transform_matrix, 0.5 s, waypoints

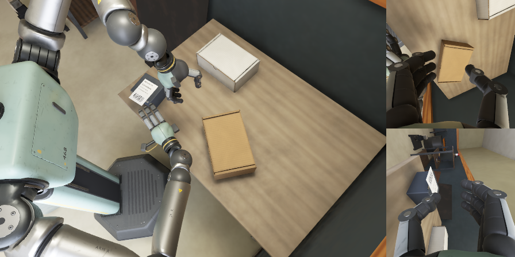R 331 140 149, -45 89 -2, -1 2 100, 36, tips 0 -28 145, 23 27 147, 0 26 147, -23 26 147. L 497 129 283, 26 1 -96, 95 18 26, 54, tips 0 37 145, 23 -35 146, 0 -35 147, -23 -35 146. Base. Camera 534 -319 967, -5 41 -91, 99 -13 -11
right matrix: -0.895 -0.007 -0.446 0.331 -0.446 0.024 0.895 0.140 0.005 1.000 -0.025 0.149; gripper: 0.036; thumb: 0.000 -0.028 0.145; index: 0.023 0.027 0.147; middle: 0.000 0.026 0.147; ring: -0.023 0.026 0.147
left matrix: -0.174 0.949 0.264 0.497 0.984 0.177 0.011 0.129 -0.036 0.262 -0.964 0.283; gripper: 0.054; thumb: 0.000 0.037 0.145; index: 0.023 -0.035 0.146; middle: 0.000 -0.035 0.147; ring: -0.023 -0.035 0.146
base: 0.000 0.000 0.000

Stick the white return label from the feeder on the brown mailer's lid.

right matrix: -0.890 -0.003 -0.457 0.303 -0.457 0.002 0.890 0.183 -0.002 1.000 -0.003 0.080; gripper: 0.037; middle: 0.000 0.027 0.147
left matrix: -0.173 0.949 0.265 0.497 0.984 0.177 0.011 0.129 -0.036 0.262 -0.964 0.283; gripper: 0.055; index: 0.023 -0.036 0.147; middle: 0.000 -0.036 0.147; ring: -0.023 -0.036 0.147
